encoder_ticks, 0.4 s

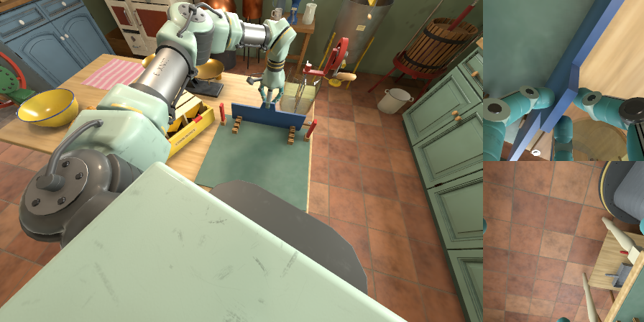R joints 128 88 -94 119 -145 165 51, 291 -460 1137, 0 0 -100, 0 100 0, 142, tips 0 -82 147, 71 41 147, -71 41 147. L joints 97 27 -113 62 -101 90 83, 627 241 933, 0 0 -100, 21 98 0, 22, tips 0 18 147, 16 -9 147, -17 -10 147. Torso joints 382. Base. Head 32 59. Camera 83 35 1401, 43 27 -86, 53 -85 0
3506,3045,981,3406,393,3926,2633,142,0,-82,147,71,41,147,-71,41,147,3149,2358,759,2754,895,3067,2996,22,0,18,147,16,-9,147,-17,-10,147,382,0,0,2048,2415,2721

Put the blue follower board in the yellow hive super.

3506,3045,981,3405,393,3926,2633,142,0,-82,147,71,41,147,-71,41,147,3149,2358,759,2753,895,3067,2996,0,0,9,146,14,-8,146,-10,-6,147,382,0,0,2048,2415,2721
